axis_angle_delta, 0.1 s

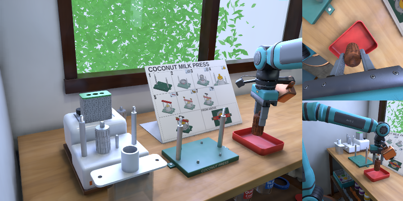R 476 -194 919, 0 0 -100, 87 -49 0, 39. Camera -53 550 1265, 83 -46 -32, -48 -88 2

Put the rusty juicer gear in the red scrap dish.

position: 0.0 0.0 -1.8; gripper: 2.9
